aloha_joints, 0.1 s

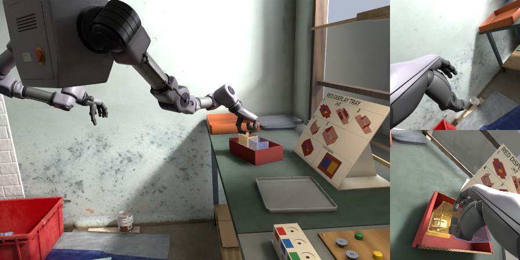R joints 44 -10 40 -39 -63 61, 692 -233 87, 0 0 -100, 72 -69 0, 5, tips 16 32 108, 22 61 110, 5 43 69, -11 40 62, -27 38 56. L joints -49 64 134 -17 -57 90, 350 411 170, 22 9 -97, -91 -34 -24, 70, tips 15 -4 124, 24 -89 125, 5 -89 125, -15 -90 122, -37 -90 109. Torso joints 452. Base. Camera -450 -877 450, 74 62 -25, 63 -77 -5
[-0.858, 1.125, 2.346, -0.292, -0.992, 1.567, 0.73, 0.015, -0.004, 0.124, 0.024, -0.089, 0.125, 0.005, -0.089, 0.125, -0.015, -0.090, 0.122, -0.037, -0.090, 0.109, 0.762, -0.174, 0.703, -0.681, -1.107, 1.061, 0.06, 0.016, 0.032, 0.108, 0.022, 0.061, 0.110, 0.005, 0.043, 0.069, -0.011, 0.040, 0.062, -0.027, 0.038, 0.056, 0.452, 0.000, 0.000, 0.000]

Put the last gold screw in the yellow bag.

[-0.840, 1.093, 2.348, -0.281, -0.994, 1.525, 0.73, 0.015, -0.005, 0.124, 0.025, -0.089, 0.125, 0.005, -0.089, 0.125, -0.015, -0.090, 0.122, -0.037, -0.090, 0.109, 0.759, -0.174, 0.725, -0.675, -1.122, 1.047, 0.06, 0.016, 0.032, 0.109, 0.022, 0.061, 0.110, 0.005, 0.043, 0.074, -0.011, 0.040, 0.066, -0.027, 0.037, 0.059, 0.452, 0.000, 0.000, 0.000]
